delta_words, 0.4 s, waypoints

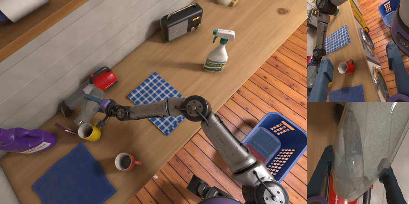R -386 776 307, -90 25 35, -12 -93 35, 82. L -106 519 -217, 47 60 64, 61 31 -73, 100. Camera 897, -9 93 36, 100 10 0

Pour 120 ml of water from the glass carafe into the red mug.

R up 20 tipaway 9 tipright 2 close 22 L right 1 near 1
